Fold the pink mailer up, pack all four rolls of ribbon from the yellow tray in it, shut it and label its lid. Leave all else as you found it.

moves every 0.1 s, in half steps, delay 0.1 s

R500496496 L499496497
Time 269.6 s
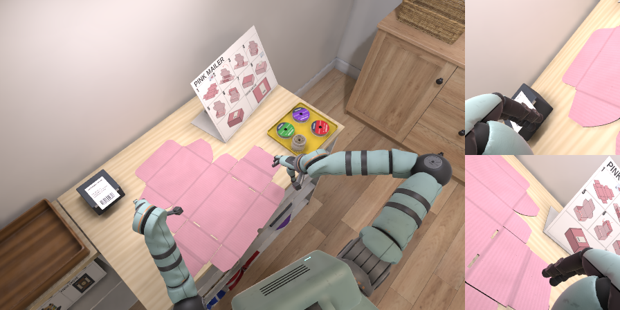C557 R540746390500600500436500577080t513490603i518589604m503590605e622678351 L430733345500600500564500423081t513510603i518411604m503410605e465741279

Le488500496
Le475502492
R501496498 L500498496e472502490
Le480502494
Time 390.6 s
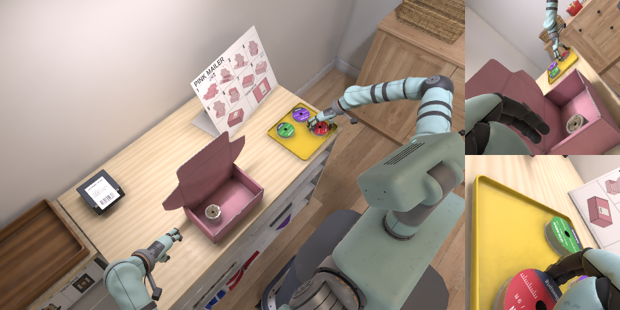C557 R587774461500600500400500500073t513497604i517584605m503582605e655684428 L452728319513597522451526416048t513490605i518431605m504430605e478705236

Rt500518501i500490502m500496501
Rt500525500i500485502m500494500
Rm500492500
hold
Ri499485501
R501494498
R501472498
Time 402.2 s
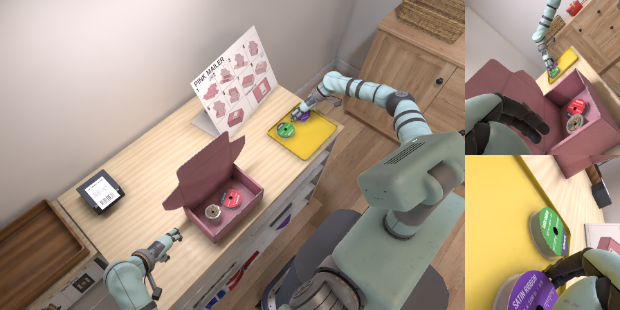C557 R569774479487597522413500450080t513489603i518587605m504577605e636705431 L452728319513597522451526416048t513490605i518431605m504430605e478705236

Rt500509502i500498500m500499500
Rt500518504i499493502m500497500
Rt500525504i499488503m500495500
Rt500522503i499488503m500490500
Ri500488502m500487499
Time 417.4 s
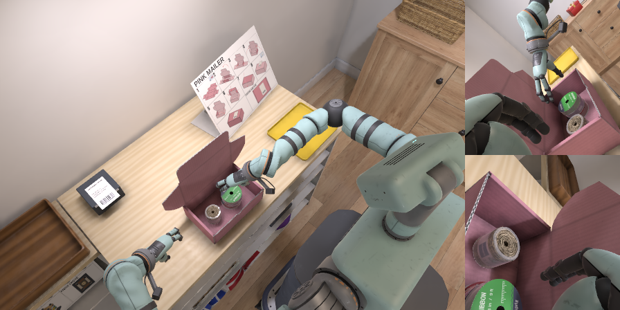C557 R497745379493597523401496487080t513489603i518587605m503590606e581699420 L453728321513597522451526417048t513491605i518431605m504430605e478705237

R537462517489536510500 L545496544
R535468516489536510500 L544496543
R536470514490534508500 L528496526
R536468514492534509500
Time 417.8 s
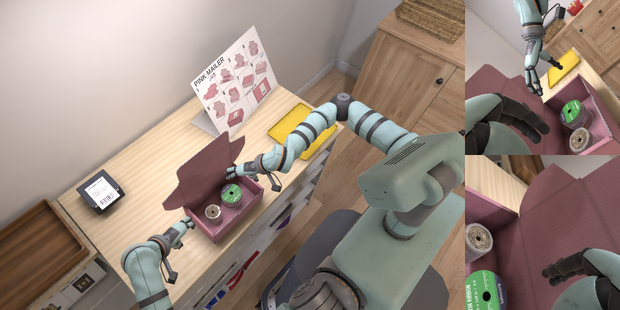C557 R504738383491598517402489514080t513489603i518589604m503590606e586697424 L461728329512597522451525416048t513491605i518431605m504430605e477707240

R535468516492536509500 L503498499
R536470514490536508500
R536470514490534508500
R535470516492534509500
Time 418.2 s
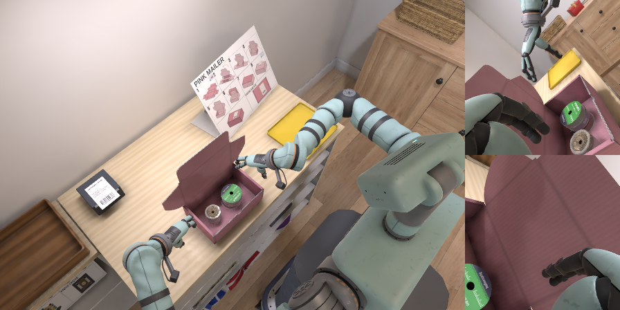C557 R512732386488599512410484541080t513489603i518589604m503590606e589695426 L461728329513597522451526417048t513491605i518431605m504430605e477707240

R529474514493530507500
R522480510495522504500 L503496499
R514488504497512501500
hold
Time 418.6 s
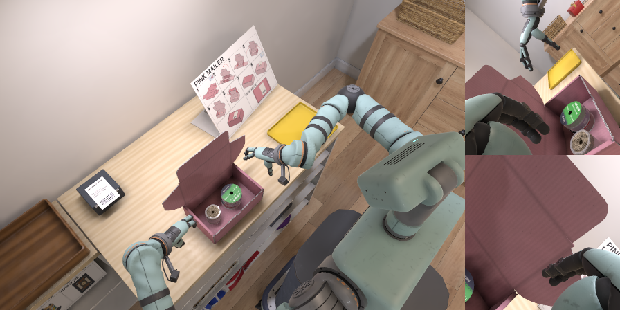C557 R516728388486598510419483556080t513489603i518589604m503590606e591692427 L461728329513597522451526417048t513491605i518431605m504430605e477707240

hold
hold
B500504500
B500516500
B499531499
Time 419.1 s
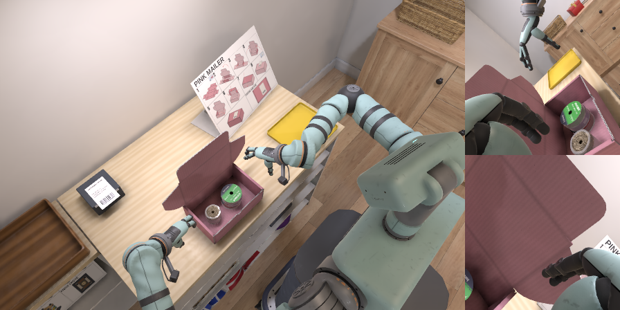C557 R516728388486599510419483556080t513489603i518589604m503590606e588692425 L461728329512597522451525416048t513491605i518431605m504430605e475707237

B499543499
B499548500
R495496492 B499545500
B499535499
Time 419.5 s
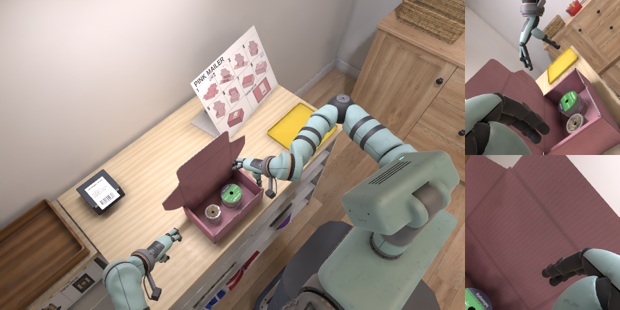C557 R502728373487599510419483556080t513489603i518589604m503590606e575692411 L446728314513597523451526417048t513491605i518431605m504430605e461707223

B500520499
hold
hold
hold
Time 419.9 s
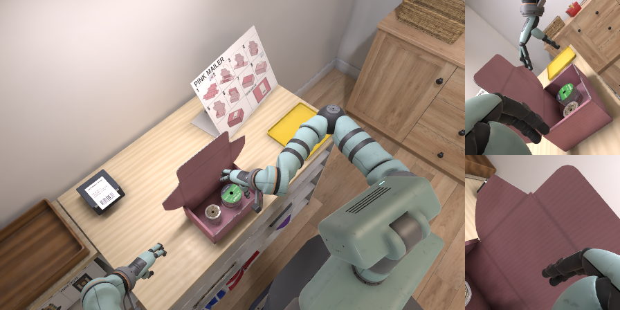C557 R498728369486599510419483557080t513489603i518589604m503590606e573692408 L442728310513597522451526417048t513491605i518431605m504430605e457707220

hold
L493502488501498498500
hold
hold
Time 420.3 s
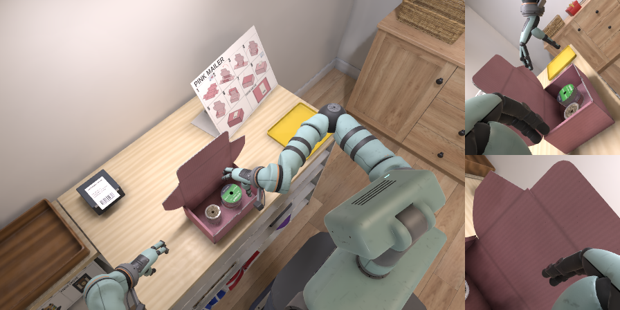C557 R497728368486599510419483557080t513489603i518589604m503590606e572692407 L442728309513597523452526416048t513491605i518431605m504430605e458707220

L507494504
hold
hold
R497474501502504501500t500505501i500495501m500494500 L520506518499504502500t500495500i500505500m500505500
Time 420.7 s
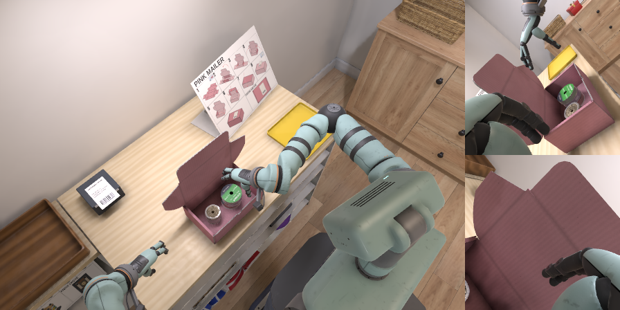C557 R498728369486599510419483557080t513489603i518589604m503590606e572692408 L442728310513597522452526416048t513491605i518431605m504430605e458707220

R492448505502508504500t500511501i500489501m500489500 L539516539496510502500t500490500
R491428511504510505500t500512501i500488501m500489500 L556522558495514504500t500495500i500505500m500505500
R491416513504514505500t500513500i500489500m500489500 L566526571494516506500t500496500i500505500m500505500
R489410514504514505500t500512500i500490500m500489500 L572528576493518507500t500497500i500505500m500505500
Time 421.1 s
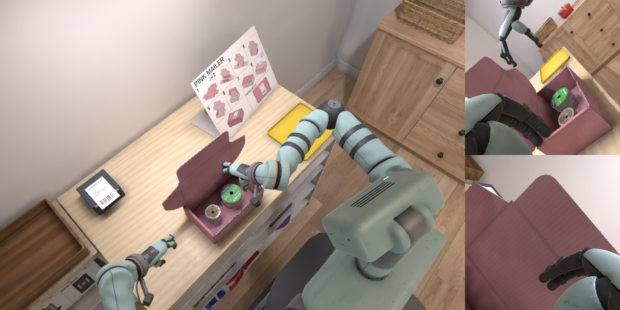C557 R495716370484598513424480561065t513500605i518577606m503579606e569681407 L451732319512598518444522420036t513484605i518435605m504435605e455712230

R485410516506514506500t499512500i500490500m500488500 L571530575493518507500t500498499i500501500m500501500
R475420524507512507500t500513500i500489500m500488500 L567534570494516506500t500491498i500504499m500502499
R462434537506508509500t500507500 L560538563494514506500t500497500i500502500m500501500
R451456549506504509500t500505499i500497499m500498499 L546544551494510506500t500492498i500506499m500504499
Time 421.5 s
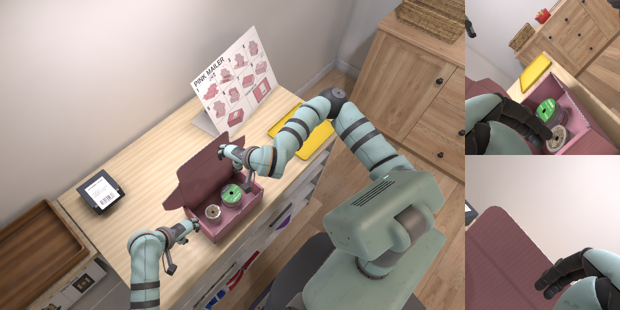C557 R490698376481596519431474567038t513514605i518565606m503566606e566671404 L466741335510599511433515427027t513479604i518440605m504439605e453717247

R447478559509502508500t500499500i500497500m500498500 L531550537494506506500t500503501i500500501m500501501
R453500553509502508500t500501500i500499500 L521550523497504505500
R463516538507500507500t500506499i500494499m500496499 L515548514498504503500e519534519
R482528520506498506500t500501500i500498500m500498500 L508544505i500499500
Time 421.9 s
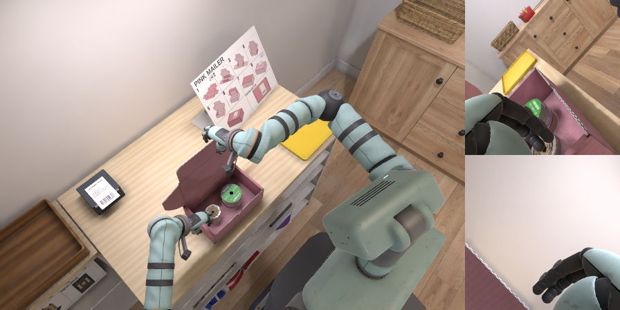C557 R478695387477594524434467567033t513516604i518562605m503563606e564675404 L471752343507600506429509430027t513479604i518441606m504440606e456723255

R498534503506498506500t500504500i500497500m500498500 L504540501
R504530498504500505500t501510498i500493499m500496499 L503532499
R504522498t500502500i500499500m500499500 L503524499
R503512499t500498500i500502500 L501512498
